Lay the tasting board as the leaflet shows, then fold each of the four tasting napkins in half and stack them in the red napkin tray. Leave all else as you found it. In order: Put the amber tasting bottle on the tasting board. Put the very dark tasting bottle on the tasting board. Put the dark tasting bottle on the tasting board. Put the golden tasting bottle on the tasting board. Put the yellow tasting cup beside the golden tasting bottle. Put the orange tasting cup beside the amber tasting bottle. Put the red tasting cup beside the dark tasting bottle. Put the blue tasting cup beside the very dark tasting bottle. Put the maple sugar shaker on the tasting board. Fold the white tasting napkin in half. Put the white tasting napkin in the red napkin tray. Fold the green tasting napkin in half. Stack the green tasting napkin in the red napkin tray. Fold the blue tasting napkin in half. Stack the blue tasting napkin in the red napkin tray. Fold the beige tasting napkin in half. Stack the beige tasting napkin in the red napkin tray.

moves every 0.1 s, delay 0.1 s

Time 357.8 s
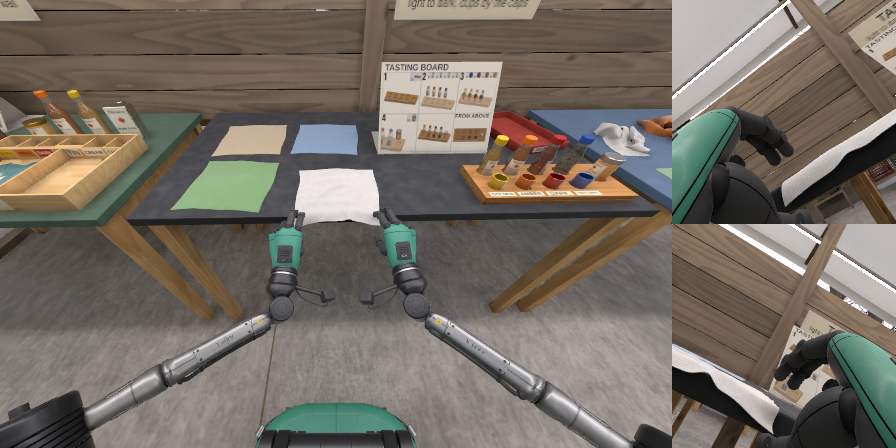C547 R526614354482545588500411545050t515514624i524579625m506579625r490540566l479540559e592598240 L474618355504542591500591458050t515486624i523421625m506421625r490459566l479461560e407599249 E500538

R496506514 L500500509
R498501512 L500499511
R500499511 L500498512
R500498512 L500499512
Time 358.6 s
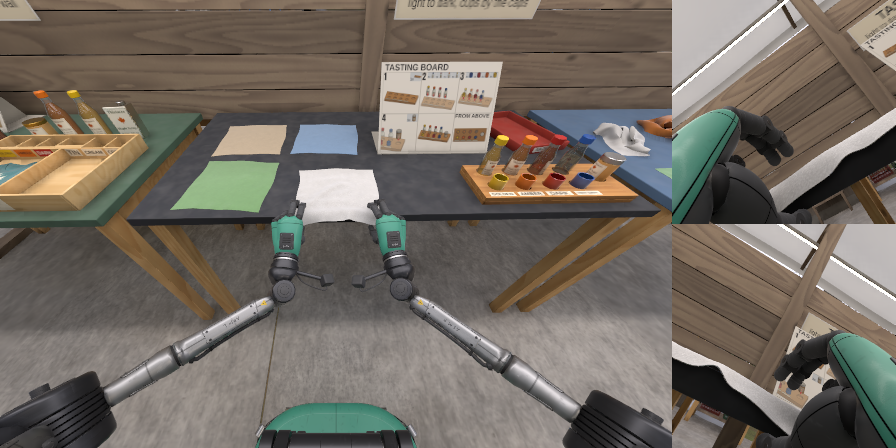C547 R524617365482542589500409542050t515514624i524579625m506579625r490540566l479540559e586600249 L474617364505542591500591458050t515486624i523421625m506421625r490459566l479461560e410598255 E500538

R500491498 L500492498
R501493497 L499493497
R501494497 L500494496
R500494497 L500494496
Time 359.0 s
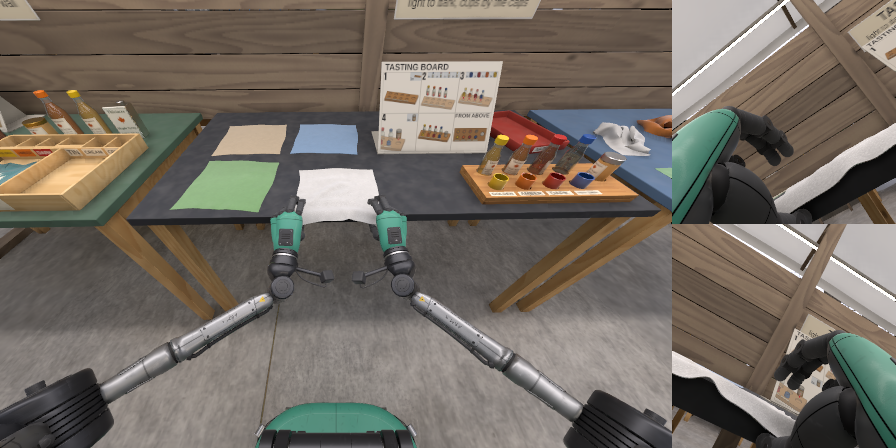C547 R524613365482542589500409542050t515514624i524579625m506579625r490540566l479540559e586600248 L474614364505542591500591458050t515486624i523421625m506421625r490459566l479461560e409597255 E500538

R500494497 L500494497
R500494497 L500494498
R500495497 L500495498
R500495498 L500495497
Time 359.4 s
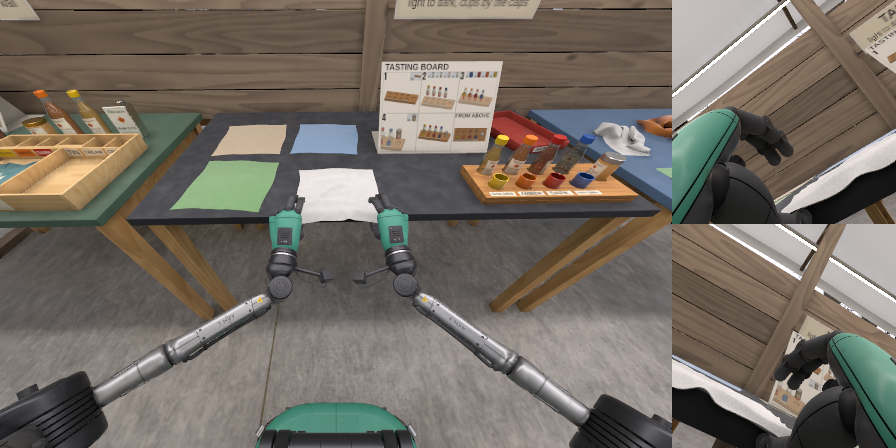C547 R525611364482542589500409542050t515514624i524579625m506579625r490540566l479540559e587599247 L474612363505542591500591458050t515486624i523421625m506421625r490459566l479461560e408597254 E500538

R500496499
hold
hold
hold
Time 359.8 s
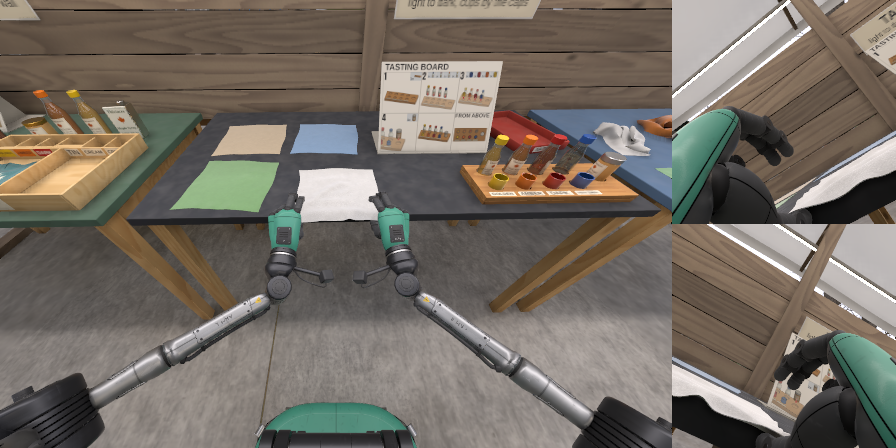C547 R525610363482542589500409542050t515514624i524579625m506579625r490540566l479540559e588599246 L474611362505542591500591458050t515486624i523421625m506421625r490459566l479461560e408597254 E500538

R500501499t500505500i500495500m500495500 Lt500494500i500505500m500505500
R500502499 L500501500
R500502499t500505500i500495500m500495500 L500502500i500505500m500505500
R500502500t500504500i500495500m500495500 L500502500t500496500i500505500m500505500
R500502500t500504500i500495500m500495500 L500502499t500497500i500505500m500505500
